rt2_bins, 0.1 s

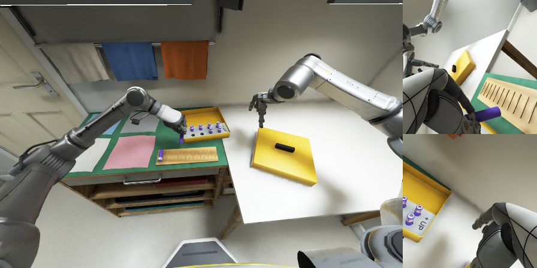R 612 -284 177, 0 0 -100, 100 0 0, 74, tips 9 -10 133, 17 112 134, 7 47 80, -11 44 71. L 595 59 117, 21 -27 -94, 42 89 -17, 5, tips 16 -36 135, 17 -66 135, 7 -48 70, -11 -46 62. Base. Head -4 45. Camera 137 -6 563, 70 -4 -71, -6 -100 0

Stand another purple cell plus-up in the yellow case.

0 128 128 128 128 128 128 74 128 128 128 128 128 128 128 128 128 128 128 128 131 123 129 123 116 123 255 128 128 128 128 128 128 128 128 128 128 128 128 128 128 128 128 128
